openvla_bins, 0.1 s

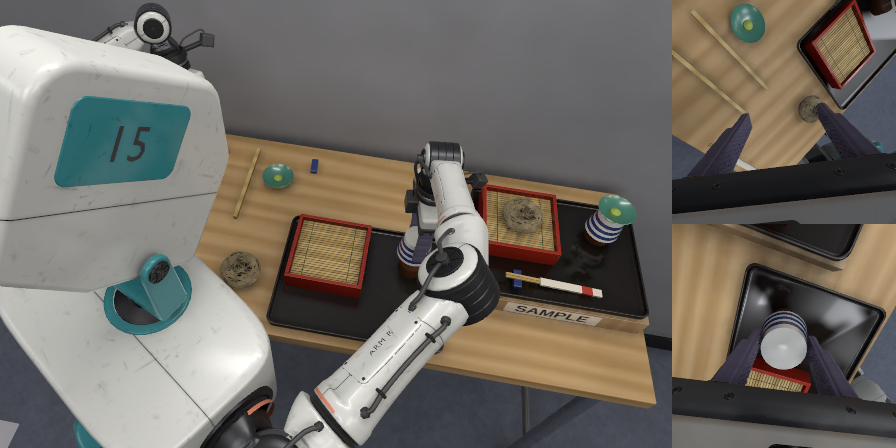R 172 39 1111, -4 58 82, 0 82 -58, 64. L -268 -167 1103, 24 75 61, 69 32 -65, 95. Base. Camera 1866, 4 -58 -82

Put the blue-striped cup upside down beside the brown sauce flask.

128 132 134 128 128 128 107 128 128 128 128 128 128 190 128 128 128
